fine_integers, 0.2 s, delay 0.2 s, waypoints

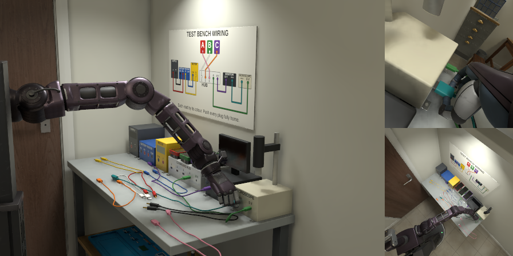R -55 -736 24, 7 -25 -97, -96 -27 0, 6, tips 14 26 90, 15 53 91, 5 37 55, -8 34 50, -18 33 45. Base. Camera -1281 -289 523, 95 -25 -19, -25 -97 0
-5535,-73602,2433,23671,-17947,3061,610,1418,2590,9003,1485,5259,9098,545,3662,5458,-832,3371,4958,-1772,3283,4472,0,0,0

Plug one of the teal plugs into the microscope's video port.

-5324,-74103,2476,23078,-18648,2980,0,1764,4795,7650,1996,3126,7611,545,3762,5297,-829,3465,4718,-1773,3382,4348,6,0,4
